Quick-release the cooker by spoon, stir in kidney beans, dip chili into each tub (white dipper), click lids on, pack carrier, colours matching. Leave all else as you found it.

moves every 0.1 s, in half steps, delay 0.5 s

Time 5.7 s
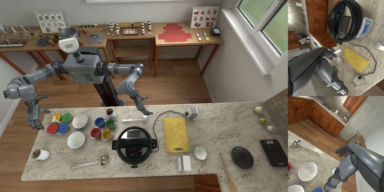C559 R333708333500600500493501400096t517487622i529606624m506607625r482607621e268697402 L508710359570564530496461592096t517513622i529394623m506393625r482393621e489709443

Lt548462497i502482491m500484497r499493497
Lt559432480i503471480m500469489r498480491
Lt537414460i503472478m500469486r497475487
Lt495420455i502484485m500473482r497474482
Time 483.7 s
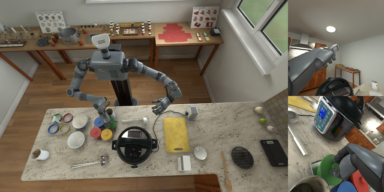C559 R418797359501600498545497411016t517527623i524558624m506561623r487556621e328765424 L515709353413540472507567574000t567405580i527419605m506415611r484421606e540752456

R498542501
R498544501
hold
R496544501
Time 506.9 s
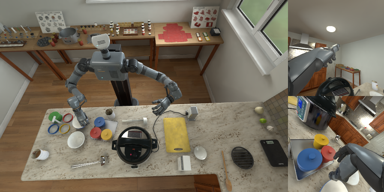C559 R374781359503600497543496410044t517516624i526576625m506577625r485577621e314768451 L515709352413541472507567574000t567405580i527419605m506415611r484421606e541751456

hold
hold
hold
R502530499
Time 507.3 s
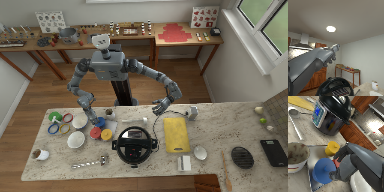C559 R392784364500600500552500415044t517516624i526576625m506577625r485577621e320770443 L515709352413540472507567574000t567405580i527419605m506415611r484421606e541751456

R502558499500498500500t500501500i500499500m500499500r500499500
R500560500
R500544500t500501500
R500526500
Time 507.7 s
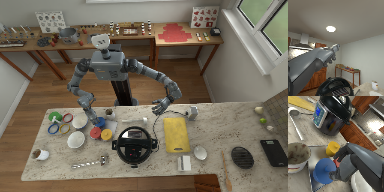C559 R392784364500600500552500415044t517516624i526576625m506577625r485577621e320770443 L515709352413541472507567574000t567405580i527419605m506415611r484421606e541751456

hold
hold
Rt500503500i500496500m500497500r500497500
Rt500505500i499494500m500494500r500495500
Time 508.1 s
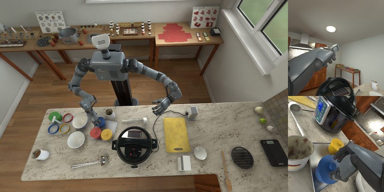C559 R392795364500600501553500415042t517517624i526576625m506576625r485576621e320772446 L515709352413540472507567574000t567405580i527419605m506415611r484421606e540752456

Rt500505500i499494500r500495500
Rt500505500i499494500m500494500r500495500
Rt500505500i499494500m500494500r500495500
Rt500505500i499494500m500494500r500495500
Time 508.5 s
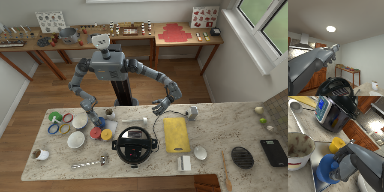C559 R392797363500600500553500415042t517517624i526575625m506576625r485576621e321773448 L515709352413540472507567574000t567405580i527419605m506415611r484421606e540751456

Rt500505500i499494500m500494500r500494500
Rt500505500i500500499m500494500r500494500
Rt500500499m500494499r501494500
Rt500506499i500494499m500498499r501493500
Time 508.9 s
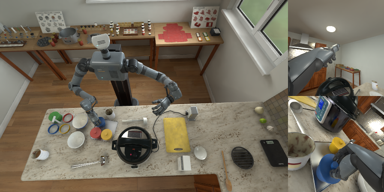C559 R392797363500600500553500415028t517523624i525567625m506568625r485569621e321773448 L515709352413540472507567574000t567405580i527419605m506415611r484421606e540751456

Rt501513496i499490498m500497498
hold
Rt501515496
Ri499491497m500496498
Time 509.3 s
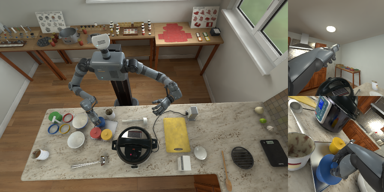C559 R392797363500600500553500415020t517527624i525564625m506562626r486562621e321773448 L515709352413540472507567574000t567405580i527419605m506415611r484421606e541751456

hold
Rt502514496
Rt503515496
R499496503
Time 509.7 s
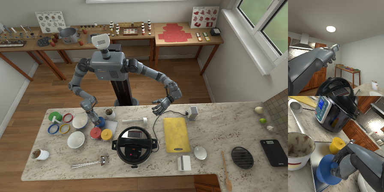C559 R392797363500600500553500415018t517528623i525562625m506562625r487556621e321773448 L515709352413540472507567574000t567405580i527419605m506415611r484421606e541752456

R499478503m500495498
R501456502
R501436502
R500422500t502516495i499490497
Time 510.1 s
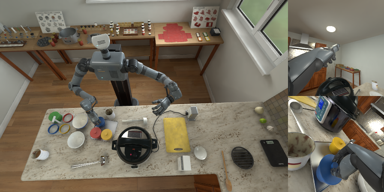C559 R392797363500600500553500415017t516528623i525562625m506562625r487556621e321773448 L515709352413540472507567574000t567405580i527419605m506415611r484421606e541751456

R496416500t503518495i499489497
R486422497500502500500t503520494i499488496m500494498
R460442490500504500500
R429464482500504500500e482486509
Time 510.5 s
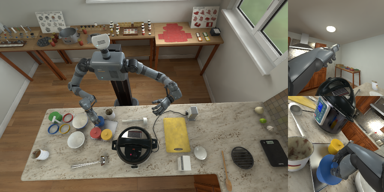C559 R392791364500600500553500415017t517528623i525562625m506562625r487556621e320772446 L515709352413540472507567574000t567405580i527419605m506415611r484421606e540751456

R408480477500506500500t503519494
R396490475502506499500
R393492472500508500500
R395490467501508502500
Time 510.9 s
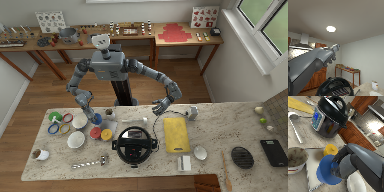C559 R390774363500600500552500415017t517529623i525562625m506562625r487556621e319768439 L515709352413540472507567574000t567405580i527419605m506415611r484421606e540752456

R397490466501508502500
R399486464500508500500
R400486461500510500500
R401482458499510503500
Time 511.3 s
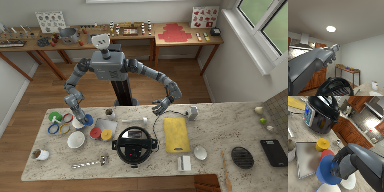C559 R370770358501600501549500413017t517529623i525562625m506562625r487556621e314765443 L515709352413540472507567574000t567405580i527419605m506415611r484421606e540751456

R401482458499510503500
R401482458500510500500
R403482460500510500500
R404482461501510502500
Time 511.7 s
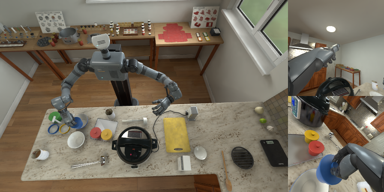C559 R348768350501600501543500410017t517529623i525562625m506562625r487556621e310761446 L515709352413540472507567574000t567405580i527419605m506415611r484421606e540751456

R405486470501508502500
R403492481498508501500
R403500498498506501500
R405506515
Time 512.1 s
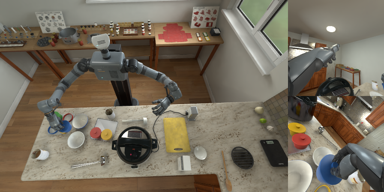C559 R327764341501600501537500407017t517529623i525562625m506562625r487556621e307756443 L515709352413540472507567574000t567405580i527419605m506415611r484421606e540751456

R404514530501502502500
R404520541
R406522546500502500500
R413522546
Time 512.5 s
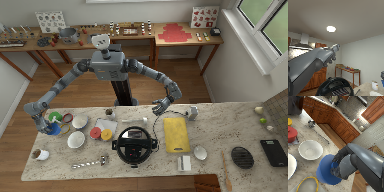C559 R306762335501600500531500405017t517529623i525562625m506562625r487556621e306749438 L515709352413540472507567574000t567405580i527419605m506415611r484421606e540751456

R445514529i499487495
R483504511
hold
hold
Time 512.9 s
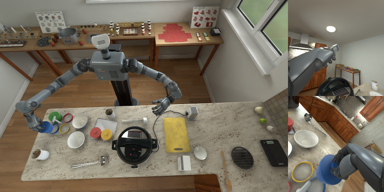C559 R285765342500600501530500405017t517529623i525562625m506562625r487556621e303747442 L515709352413540472507567574000t567405580i527419605m506415611r484421606e540751456

hold
hold
hold
hold
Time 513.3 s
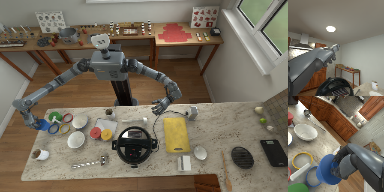C559 R275767347501600500529500404017t517529623i525562625m506562625r487556621e301746445 L515709352413541472508567574000t567405580i527419605m506415611r484421606e540751456

hold
hold
hold
hold
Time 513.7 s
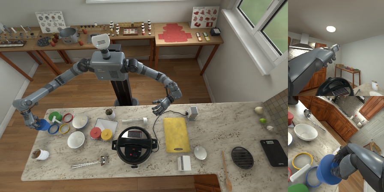C559 R276767346500600500529500404017t517529623i525562625m506562625r487556621e301746445 L515709352413540472507567574000t567405580i527419605m506415611r484421606e540751456

hold
hold
Rt503518495
hold
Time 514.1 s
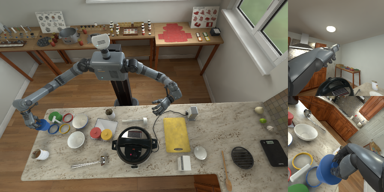C559 R276767346500600500529500404017t517529623i525562625m506562625r487556621e301746445 L515709352413540472507567574000t567405580i527419605m506415611r484421606e540751456

hold
hold
hold
hold
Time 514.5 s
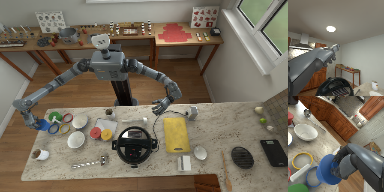C559 R276767346500600500529500404017t517529623i525562625m506562625r487556621e301746445 L515709352413541472507567574000t567405580i527419605m506415611r484421606e540751456

hold
hold
R500534504496500501500
R498570507494500500500
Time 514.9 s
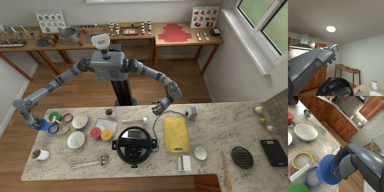C559 R276767346500600500529500404017t517529623i525562624m506562625r487556621e301746445 L515709352413541472507567574000t567405580i527419605m506415611r484421606e540751456

R501582508
R503570507
R508558510
R511546511
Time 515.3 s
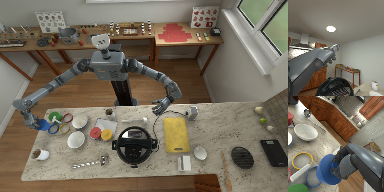C559 R275768346500600500529500404017t517529623i525562624m506562625r487556621e301746445 L515709352413540472507567574000t567405580i527419605m506415611r484421606e540751456

R507524506
R503508503
hold
hold
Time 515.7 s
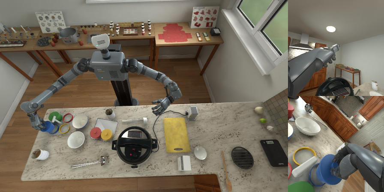C559 R276784348501600498529498404017t517528623i525562624m506562625r487556621e304753449 L515709352413541472507567574000t567405580i527419605m506415611r484421606e540751456

hold
hold
hold
hold
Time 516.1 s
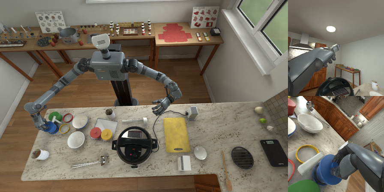C559 R277789349500600498529498404017t517528623i525562624m506562625r487556621e305756452 L515709352413540472507567574000t567405580i527419605m506415611r484421606e540751456

hold
hold
hold
hold
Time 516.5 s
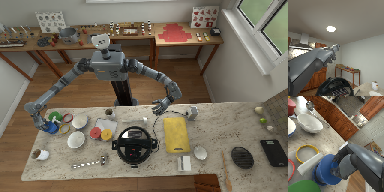C559 R277789349500600498529498404017t517528623i525562624m506562625r487556621e305756452 L515709352413541472507567574000t567405580i527419605m506415611r484421606e540751456

hold
R500510500
R500522500
R503528501
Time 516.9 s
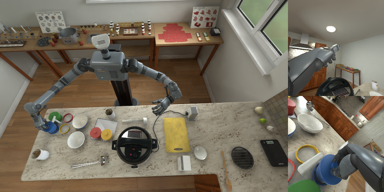C559 R277789349500600498529498404017t517528623i525562624m506562625r487556621e305756452 L515709352413541472507567574000t567405580i527419605m506415611r484421606e540751456

R501526502
R500522500
R500516500
R501510502
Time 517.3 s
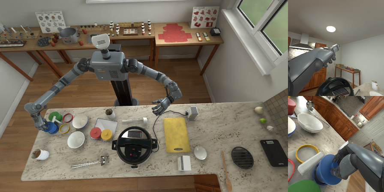C559 R277791349500600498529498404017t517528623i525562624m506562625r487556621e305756452 L515709352413540472507567574000t567405580i527419605m506415611r484421606e540751456

hold
hold
hold
hold
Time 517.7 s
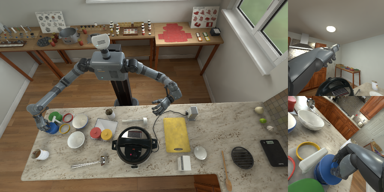C559 R277795349500600497529497404017t517528623i525561624m506562625r487556621e306758452 L515709352413540472507567574000t567405580i527419605m506415611r484421606e540751456

hold
hold
R499500498500500500500
hold
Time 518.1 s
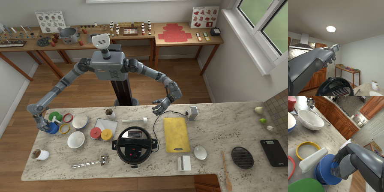C559 R277795349500600497529497404017t517529623i525561624m506562625r487556621e306758451 L515709352413540472507567574000t567405580i527419605m506415611r484421606e540751456

hold
hold
R500500500
hold
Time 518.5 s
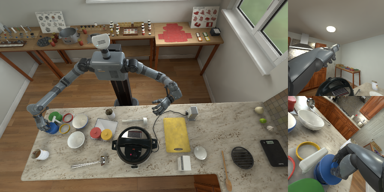C559 R277795349500600497529497404017t517529623i525561624m506562625r487556621e306758451 L515709352413540472507567574000t567405580i527419605m506415611r484421606e540751456

hold
hold
Rt504517495i499487496m500495498
Rt502508498i500494498m500497499
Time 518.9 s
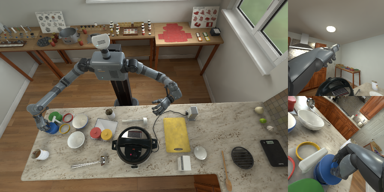C559 R277795349500600497529497404017t517528623i525561624m506562625r487556621e306758451 L515709352413540472507567574000t567405580i527419605m506415611r484421606e540751456

Rt499500500i500500499m500501500
Rt500499500i500501500r500501500
Rt500499500i500502500m500502500r500502500
Rt500498500i500502500m500502500r500503500
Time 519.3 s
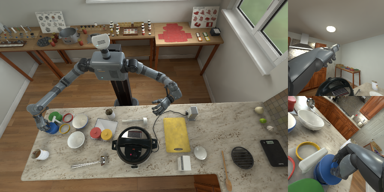C559 R277795349500600497529497404017t517528623i525561624m506562625r487556621e306758451 L515709352413540472507567574000t567405580i527419605m506415611r484421606e540751456

Rt500497500i500503500m500503500r500504500
Rt500491500i501509500m500510500r499512500
Rt500493500r499515500
Rt500494500
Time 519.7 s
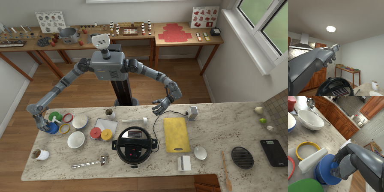C559 R277795349500600497529497404020t517526624i525563624m506563625r487556621e306758451 L515709352413540472507567574000t567405580i527419605m506415611r484421606e540751456

hold
Rt500499500i500501500
Rt500501500
R500484500
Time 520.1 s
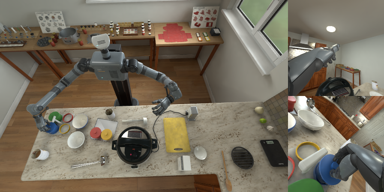C559 R277795349500600497529497404033t517521624i526570624m506570625r486565621e306758451 L515709352413540472507567574000t567405580i527419605m506415611r484421606e540751456

R501456502
R503434501t500502500
R506430500t500501500i500501500r500501500
R525438497502498499500
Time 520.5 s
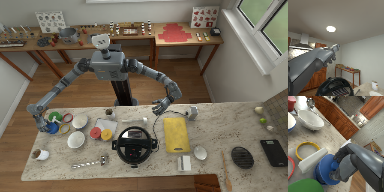C559 R277795349500600497529497404040t517518624i526573624m506574625r485574621e306758451 L515709352413540472507567574000t567405580i527419605m506415611r484421606e540751456

R551454494502496499500
R576470491502492499500t500499500i500501500m500501499r500501500
R593482491503490501500
R603490489503490501500t500498500i500502500m500502500r500502500
